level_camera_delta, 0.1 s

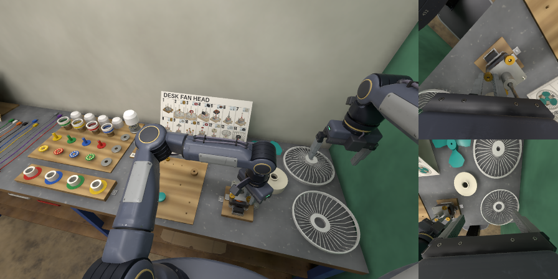R 370 428 347, 0 100 0, 98 0 -20, 110. L 141 601 306, 0 100 0, -52 0 86, 21. Base. Camera 712, 0 71 70, 100 0 0

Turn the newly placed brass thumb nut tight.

R500500500500500500500 L500501500500501500512 B500500500
